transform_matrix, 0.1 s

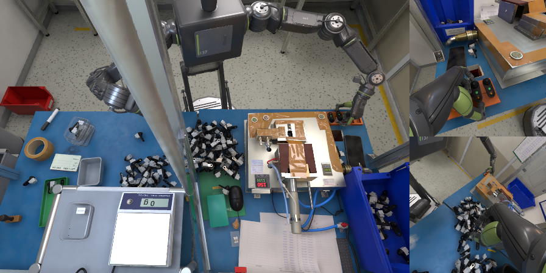R 396 -279 236, -2 0 -100, 9 100 0, 6, tips 15 32 125, 15 62 126, 7 43 74, -10 40 66, -21 39 59. L 474 519 22, -16 -47 -87, -98 21 7, 32, tips 15 -14 111, 16 -78 109, 6 -44 65, -10 -41 58, -22 -41 53. Base. Camera 863 -198 1014, -41 7 -91, 23 97 -3
right matrix: -0.996 0.091 -0.016 0.396 0.091 0.996 -0.001 -0.279 0.016 -0.003 -1.000 0.236; gripper: 0.006; thumb: 0.015 0.032 0.125; index: 0.015 0.062 0.126; middle: 0.007 0.043 0.074; ring: -0.010 0.040 0.066; little: -0.021 0.039 0.059
left matrix: -0.144 -0.976 -0.165 0.474 -0.860 0.206 -0.467 0.519 0.490 0.075 -0.869 0.022; gripper: 0.032; thumb: 0.015 -0.014 0.111; index: 0.016 -0.078 0.109; middle: 0.006 -0.044 0.065; ring: -0.010 -0.041 0.058; little: -0.022 -0.041 0.053
base: 0.000 0.000 0.000

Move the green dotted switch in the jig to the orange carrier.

right matrix: -0.996 0.090 -0.016 0.396 0.090 0.996 0.000 -0.279 0.016 -0.002 -1.000 0.235; index: 0.015 0.062 0.125
left matrix: -0.144 -0.976 -0.166 0.475 -0.860 0.206 -0.466 0.518 0.489 0.075 -0.869 0.018; gripper: 0.017; thumb: 0.015 -0.017 0.111; index: 0.016 -0.075 0.109; little: -0.021 -0.040 0.053
